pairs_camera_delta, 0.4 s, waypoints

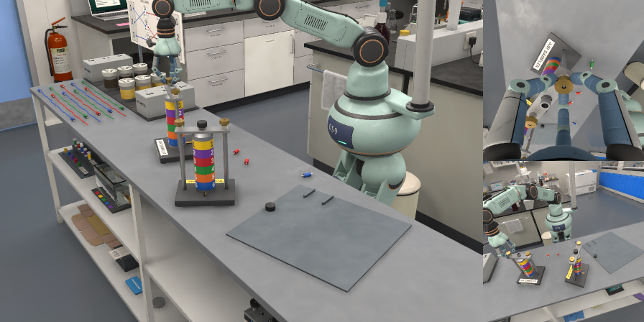R -253 -289 1807, 1 90 44, 93 -17 31, 24, tips 0 -20 147, 18 10 147, -17 10 147. Base. Camera 783, -2 -90 -44

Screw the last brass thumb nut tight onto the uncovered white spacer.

position x=+0 y=+0 z=+0 rotation rx=+0.1 ry=+7.9 rz=+3.9 grip=+16 thumb thumb_x=+0 thumb_y=-8 thumb_z=+0 index index_x=+6 index_y=+4 index_z=+0 middle middle_x=-7 middle_y=+3 middle_z=+0
